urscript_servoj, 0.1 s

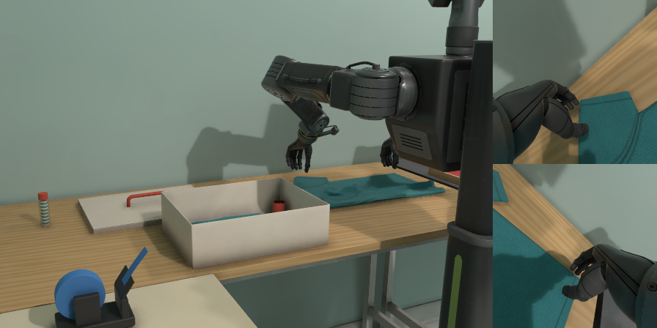R joints 94 52 -119 103 50 -47 72, 555 -243 47, -6 0 -100, 100 0 -6, 29, tips 13 18 105, 18 60 105, 4 60 106, -10 61 102, -23 62 92. L joints 95 15 -124 76 64 -47 81, 630 55 48, -5 0 -100, -100 0 5, 36, tips 13 -15 105, 18 -64 105, 3 -64 105, -10 -64 102, -24 -65 92. Torso joints 682. Base. Camera -834 894 492, 89 -39 -25, -40 -92 0
servoj([1.6368, 0.9153, -2.0836, 1.7955, 0.8741, -0.8174, 1.2546]) # right
rq_move(162) # right
set_thumb([0.013, 0.018, 0.105]) # right
set_index([0.018, 0.060, 0.105]) # right
set_middle([0.004, 0.060, 0.106]) # right
set_ring([-0.010, 0.061, 0.102]) # right
set_little([-0.023, 0.062, 0.092]) # right
servoj([1.6544, 0.2547, -2.1609, 1.3246, 1.1186, -0.8172, 1.4084]) # left
rq_move(140) # left
set_thumb([0.013, -0.015, 0.105]) # left
set_index([0.018, -0.064, 0.105]) # left
set_middle([0.003, -0.064, 0.105]) # left
set_ring([-0.010, -0.064, 0.102]) # left
set_little([-0.024, -0.065, 0.092]) # left
set_torso([0.682])
set_base([0.000, 0.000, 0.0000])

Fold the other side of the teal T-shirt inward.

servoj([1.5748, 0.8988, -2.0780, 1.7641, 0.7456, -0.7760, 1.3409]) # right
rq_move(163) # right
set_thumb([0.013, 0.019, 0.105]) # right
set_index([0.018, 0.060, 0.106]) # right
set_little([-0.023, 0.063, 0.092]) # right
servoj([1.5961, 0.2400, -2.1589, 1.2801, 0.9998, -0.7905, 1.4740]) # left
rq_move(141) # left
set_little([-0.024, -0.066, 0.092]) # left
